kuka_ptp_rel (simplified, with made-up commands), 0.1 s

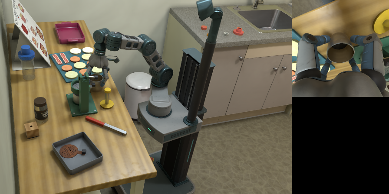R joints 118 -124 27 55 68 92 -80, 400 -166 1123, 13 4 -99, 94 30 13, 85, tips 0 -52 157, 52 0 158, 0 52 157, -52 0 158. Torso joints 582. Base. Camera 1007 1230 2173, -45 -66 -60, -86 49 11

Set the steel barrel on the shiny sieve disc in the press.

GRIP(74.5)
SET_thumb({thumb_x 0.0, thumb_y 2.1, thumb_z 0.0})
SET_index({index_x -1.9, index_y 0.0, index_z 0.0})
SET_middle({middle_x 0.0, middle_y -1.9, middle_z 0.0})
SET_ring({ring_x 1.8, ring_y 0.0, ring_z 0.0})
